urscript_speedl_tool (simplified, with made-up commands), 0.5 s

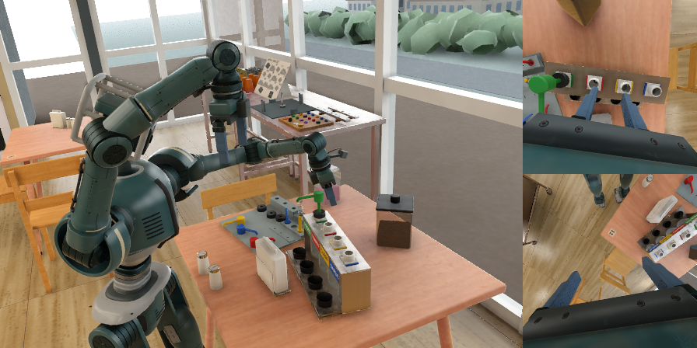R -91 337 975, 0 100 0, 30 0 95, 110. L 178 679 1370, 24 97 2, 11 0 -99, 42. Base. Camera 1804, -3 38 92, 100 8 0

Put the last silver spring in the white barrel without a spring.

right: speedl(in_tool([0.000, 0.000, 0.000, 0.00, 0.00, 0.00]), a=5)
right: rq_move(0)
left: speedl(in_tool([-0.015, -0.232, -0.017, 0.04, 0.09, -0.17]), a=5)
left: rq_move(157)
set_base([0.000, 0.000, 0.000])
